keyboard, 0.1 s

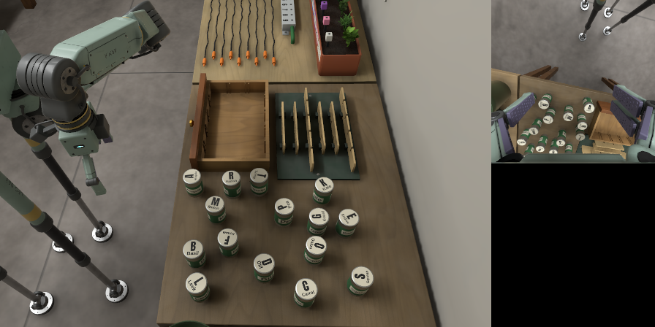R -320 657 465, 0 100 0, -19 0 98, 120. Base. Camera 930, -3 82 58, 100 3 0

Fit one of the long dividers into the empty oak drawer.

B 28 -1 0.0
